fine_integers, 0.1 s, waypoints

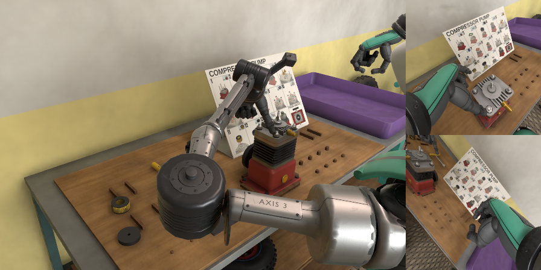R 418 -343 286, 0 1 -100, 93 38 1, 6, tips 17 32 106, 18 62 108, 6 44 74, -10 40 66, -21 39 59. L 504 28 206, -12 -42 -90, -95 32 -2, 71, tips 16 11 123, 15 -106 123, 6 -44 74, -10 -40 66, -21 -39 60. Base. Camera -26 659 578, 69 -56 -46, -63 -78 1
41816,-34250,28560,-17545,-26057,-105,562,1748,3214,10650,1779,6187,10828,609,4366,7394,-967,3981,6641,-2117,3876,5918,50433,2753,20617,16065,-22516,3923,7141,1554,1137,12292,1540,-10623,12348,634,-4384,7392,-984,-4022,6579,-2106,-3886,5960,0,0,0

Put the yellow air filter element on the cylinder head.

41802,-34308,28508,-17553,-26040,-214,618,1755,3208,10651,1773,6140,10817,599,4386,7425,-974,4073,6545,-2097,3878,5923,50674,3845,20117,16226,-22449,3945,5576,1500,-278,12480,1543,-9724,12567,629,-4304,7316,-987,-4025,6581,-2161,-3877,5970,-56,-70,4
